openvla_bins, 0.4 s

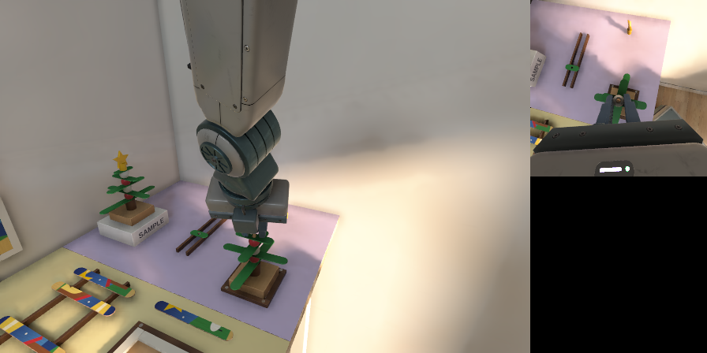R -19 90 478, 4 59 80, 99 6 -9, 18. Camera 392, 1 -92 -40

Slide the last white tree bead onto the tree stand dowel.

128 128 128 128 128 128 78
